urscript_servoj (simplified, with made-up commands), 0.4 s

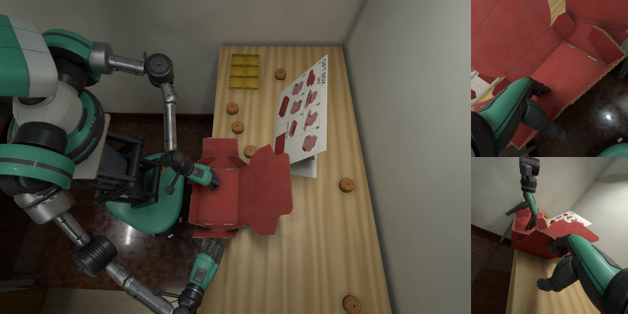R joints 32 39 13 60 93 -99 -86, 502 -400 858, 17 43 -88, 32 82 47, 67, tips 15 6 125, 21 88 125, 4 89 125, -12 86 121, -27 86 110. L joints 85 3 -102 86 49 -71 83, 456 -141 804, -13 2 -99, -97 20 13, 91, tips 15 9 124, 21 -94 127, 3 -100 125, -13 -99 121, -28 -98 105. Torso joints 240. Base. Camera 622 -431 1758, -3 40 -92, 100 -1 -3
right: servoj([0.5628, 0.6843, 0.2234, 1.0525, 1.6305, -1.7206, -1.5094])
right: rq_move(77)
right: set_thumb([0.015, 0.006, 0.125])
right: set_index([0.021, 0.088, 0.125])
right: set_middle([0.004, 0.089, 0.125])
right: set_ring([-0.012, 0.086, 0.121])
right: set_little([-0.027, 0.086, 0.110])
left: servoj([1.4848, 0.0457, -1.7724, 1.4951, 0.8484, -1.2369, 1.4432])
left: rq_move(13)
left: set_thumb([0.015, 0.009, 0.124])
left: set_index([0.021, -0.094, 0.127])
left: set_middle([0.003, -0.100, 0.125])
left: set_ring([-0.013, -0.099, 0.121])
left: set_little([-0.028, -0.098, 0.105])
set_torso([0.240])
set_base([0.000, 0.000, 0.0000])

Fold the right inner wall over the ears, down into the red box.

right: servoj([0.7682, 0.6335, 0.0830, 0.8710, 1.6223, -1.8722, -1.6199])
right: rq_move(110)
right: set_thumb([0.015, 0.014, 0.125])
right: set_index([0.021, 0.081, 0.125])
right: set_middle([0.004, 0.084, 0.125])
right: set_ring([-0.012, 0.081, 0.121])
right: set_little([-0.027, 0.083, 0.109])
left: servoj([1.4708, 0.0229, -1.7494, 1.4044, 0.9343, -1.2254, 1.3508])
left: rq_move(12)
left: set_thumb([0.015, 0.006, 0.125])
left: set_index([0.021, -0.098, 0.126])
left: set_middle([0.004, -0.105, 0.125])
left: set_little([-0.028, -0.099, 0.105])
